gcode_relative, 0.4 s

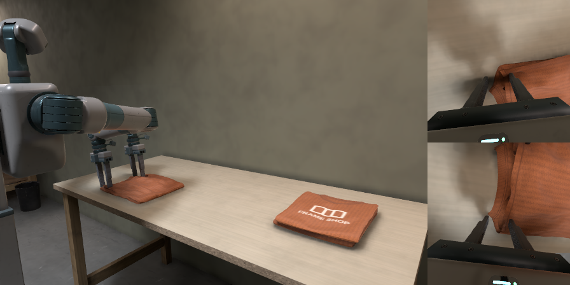R 435 178 18, 0 -15 -99, -1 -99 15, 57. L 636 177 18, -1 -15 -99, -2 -99 15, 60. Base. Camera -358 -1171 503, 76 62 -19, 63 -78 -3

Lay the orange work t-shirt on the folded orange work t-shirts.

T1 G91 G1 X-1.9 Y-1.0 Z8.9
T2 G91 G1 X0.1 Y-3.1 Z9.4 A0.0 B0.0 C0.0 S60.2
